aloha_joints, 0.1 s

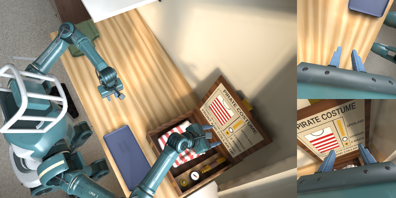R joints 124 57 -108 84 -110 54 43, 653 -398 312, 85 -13 -50, -16 -99 -1, 63. L joints 114 21 -93 104 -67 90 -8, 381 28 163, 1 0 -100, -100 1 -1, 28. Torso joints 250. Base. Camera 221 -516 1284, 25 36 -90, 87 -48 5
[1.990, 0.373, -1.628, 1.823, -1.178, 1.564, -0.139, 0.25, 2.172, 1.000, -1.889, 1.465, -1.920, 0.949, 0.755, 0.58, 0.250, 0.000, 0.000, 0.000]

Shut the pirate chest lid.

[1.987, 0.373, -1.630, 1.824, -1.181, 1.562, -0.139, 0.25, 2.133, 0.962, -1.862, 1.407, -1.994, 0.804, 0.756, 0.58, 0.251, 0.000, 0.000, 0.000]
